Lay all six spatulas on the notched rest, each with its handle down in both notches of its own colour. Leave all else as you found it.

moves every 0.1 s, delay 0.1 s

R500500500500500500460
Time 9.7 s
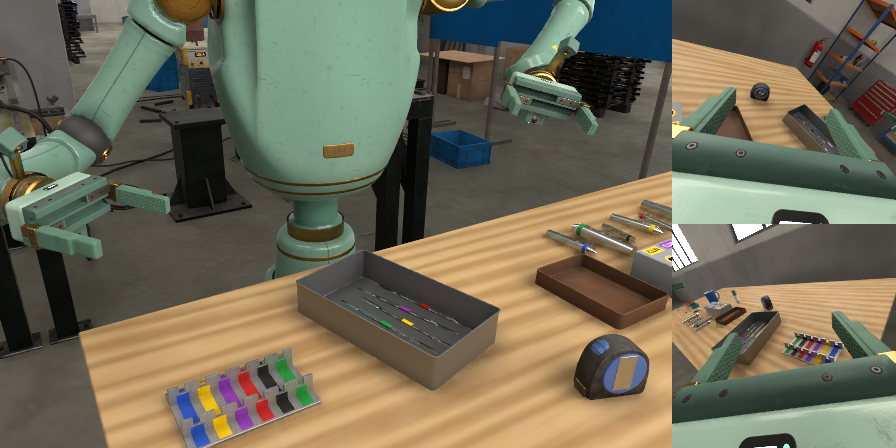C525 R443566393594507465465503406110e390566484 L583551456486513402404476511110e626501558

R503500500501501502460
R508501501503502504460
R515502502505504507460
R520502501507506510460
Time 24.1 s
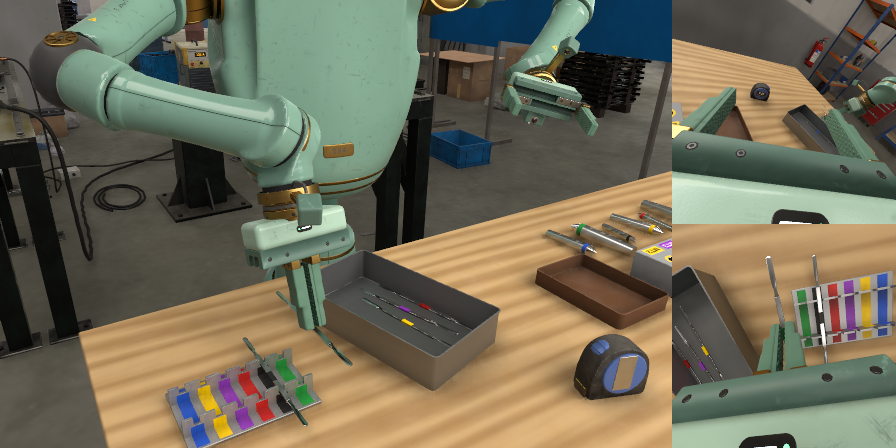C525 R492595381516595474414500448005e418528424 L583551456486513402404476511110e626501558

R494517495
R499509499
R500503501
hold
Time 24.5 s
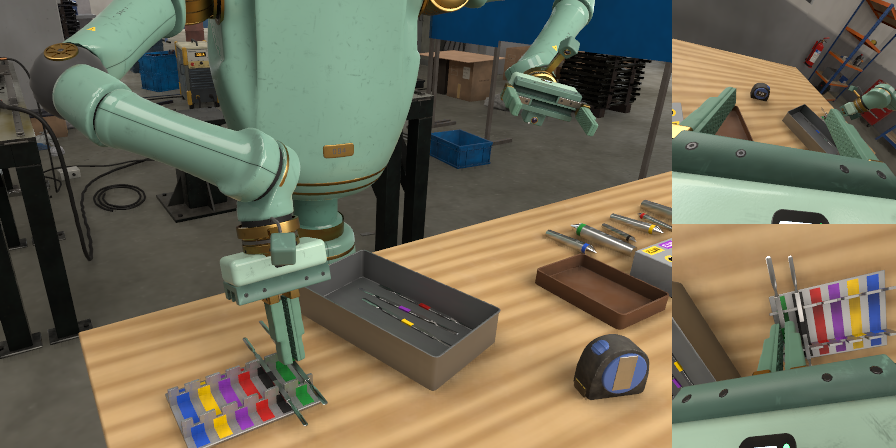C525 R488602377516595473413500450005e417531425 L583551456486513402404476511110e626501558

hold
hold
R500501500
R500504500
R500505501
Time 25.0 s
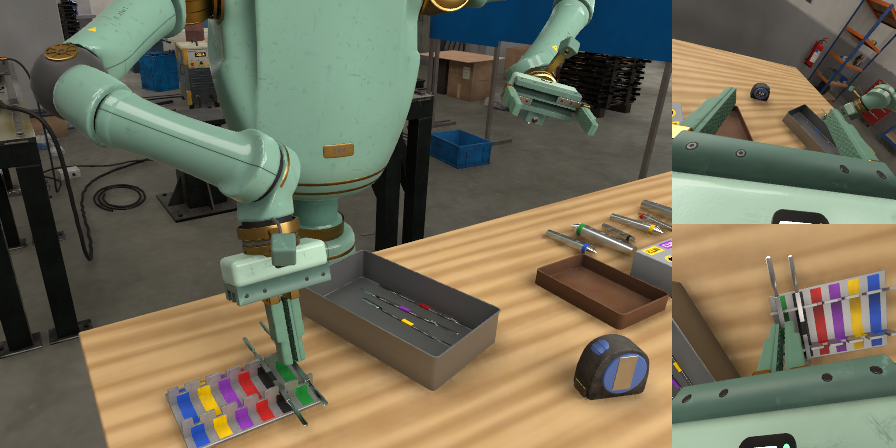C525 R488602377516595473413500450005e417532425 L583551456486513402404476511110e626501558

R500504501
R500504500
R499504500
R499504500
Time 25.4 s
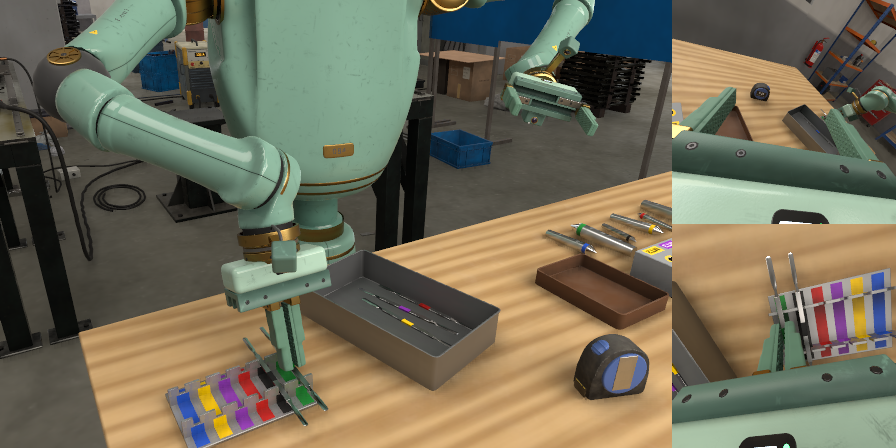C525 R488604377516595473413500450005e418533425 L583551456486513402404476511110e626501558

R500504501499500500510
R500502501499500500508
R500500500500500500500
hold
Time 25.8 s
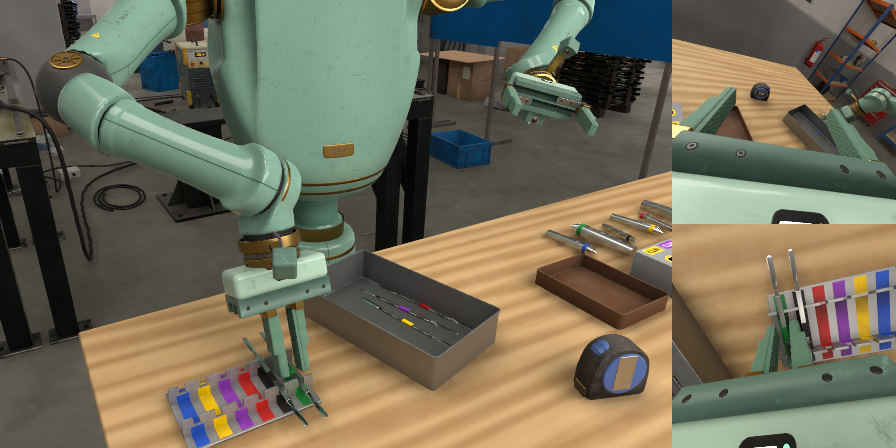C525 R488606378516595473413500450014e418534426 L583551456486513402404476511110e626501558

hold
hold
R499488501
R501476502
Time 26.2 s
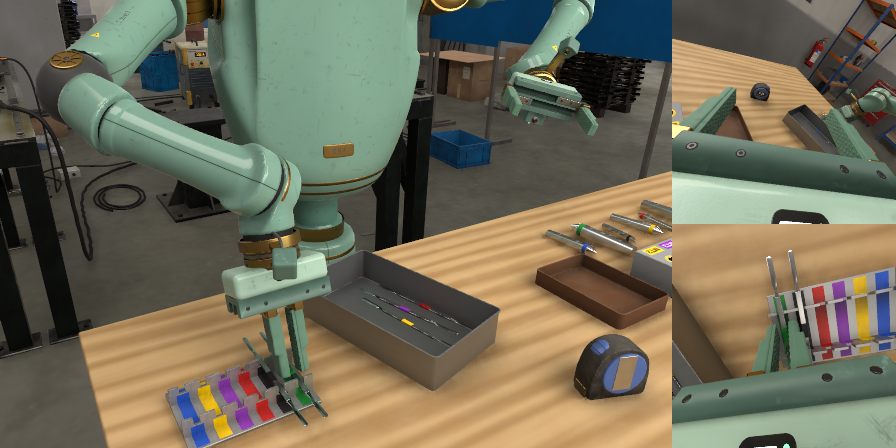C525 R488605377516595473414500450013e418534426 L583551456486513402404476511110e626501558

R511469511500499500500
R523469522500497500500
R532478531500494500500
R538489537500492500500
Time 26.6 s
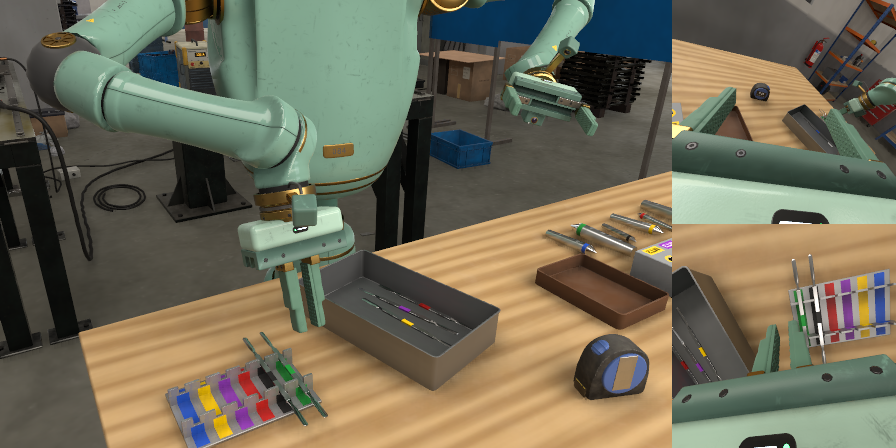C525 R494593384517595473415500447013e417528424 L583551456486513402404476511110e626501558

R540496539500492500500
R540500539500492500500
R539502538500491500500
R537504536500491500500
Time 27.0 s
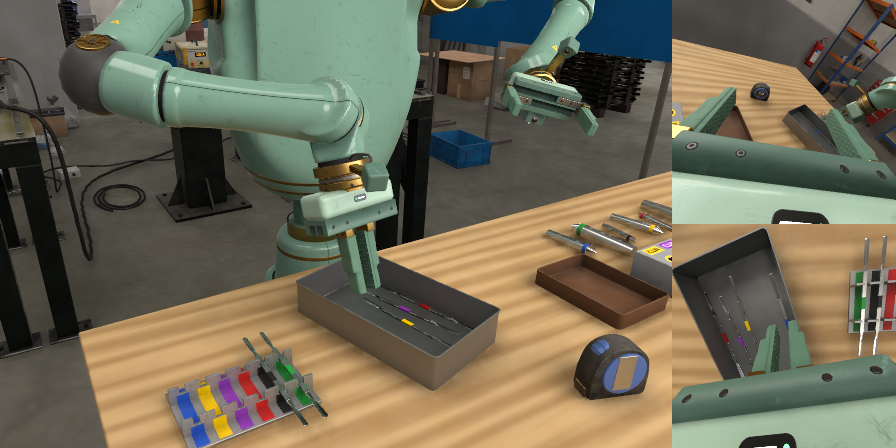C525 R512591401520595475423500437013e428529422 L583551456486513402404476511110e626501558

R527506527
R516508516
R507506507
hold
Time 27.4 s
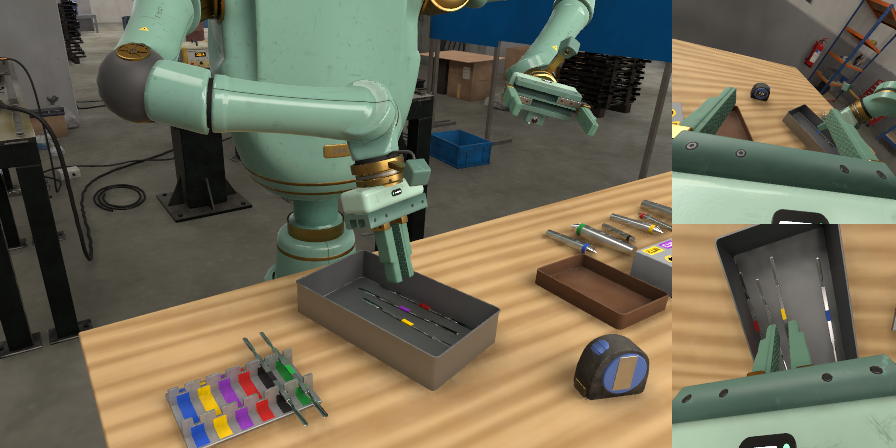C525 R522594411521595476426500432013e438531422 L583551456486513402404476511110e626501558

hold
hold
hold
R502508498
R504518495
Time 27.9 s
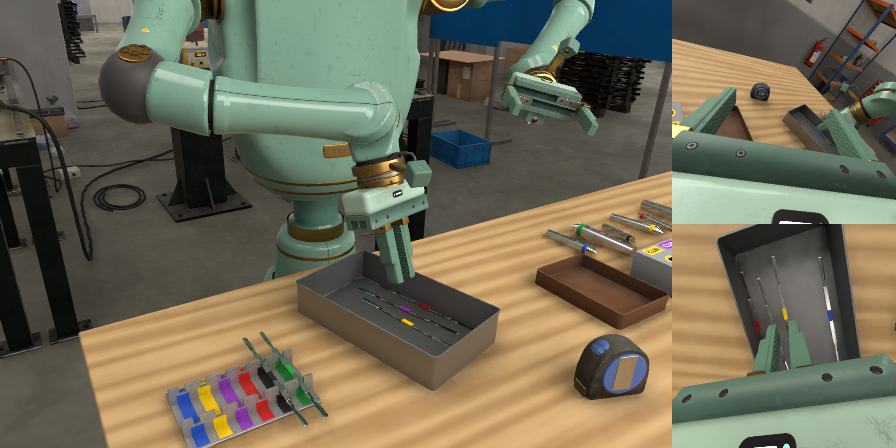C525 R523595410522595476426500432013e439532423 L583551456486513402404476511110e626501558

R506524493
R507525492e510508504
R505520494e509503502
R503513497e506501501
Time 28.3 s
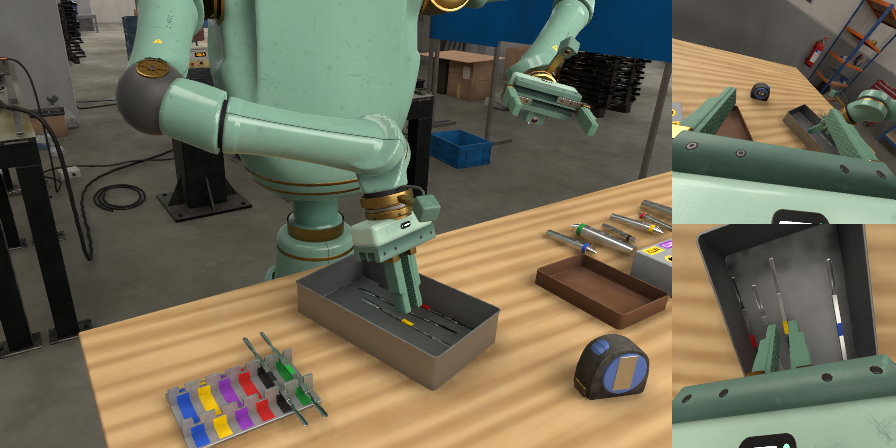C525 R526605407521595476426500432013e443536424 L583551456486513402404476511110e626501558

R501509499
R500508499
R500505500
hold
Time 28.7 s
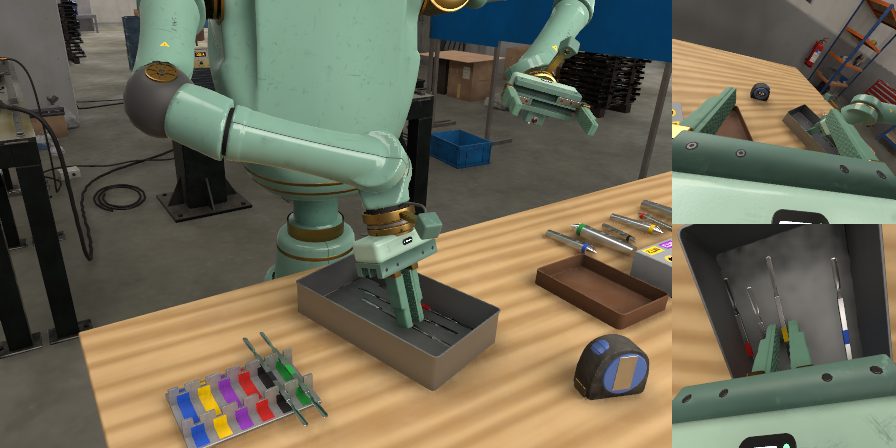C525 R526609407522595476426500432013e445537425 L583551456486513402404476511110e626501558

hold
R500501500500500500487
hold
hold
hold
